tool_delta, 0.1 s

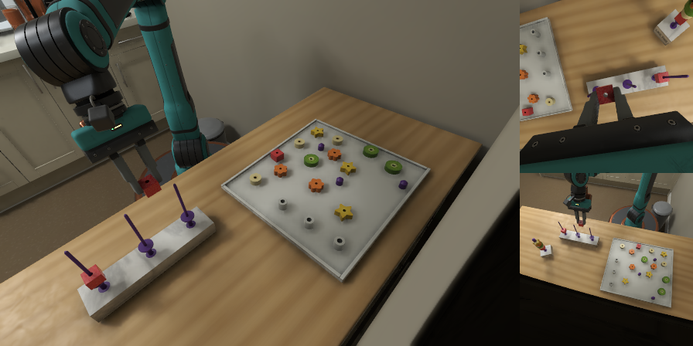R -221 331 333, 24 94 -25, -72 0 -70, 26. Camera 540, -4 70 72, 100 6 0

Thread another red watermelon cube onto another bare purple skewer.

R497504503499500500498
